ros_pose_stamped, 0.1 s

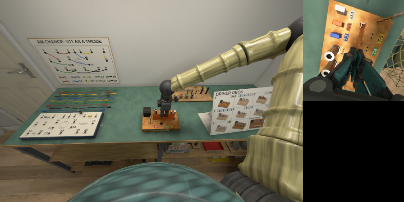R 552 -185 102, 0 0 -100, -99 17 0, 1. Base. Camera 130 -16 680, 69 -13 -71, -19 -98 0
pose: {position: {x: 0.5525, y: -0.1855, z: 0.1017}, orientation: {x: 0.646, y: -0.763, z: 0.002, w: 0.001}}
gripper: {position: 0.0012}
base: {forward: 0.0000, left: 0.0000, turn_left: 0.000}

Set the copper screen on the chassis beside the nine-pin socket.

pose: {position: {x: 0.5529, y: -0.1849, z: 0.1015}, orientation: {x: 0.646, y: -0.764, z: 0.001, w: 0.001}}
gripper: {position: 0.0112}
base: {forward: 0.0001, left: 0.0000, turn_left: 0.000}
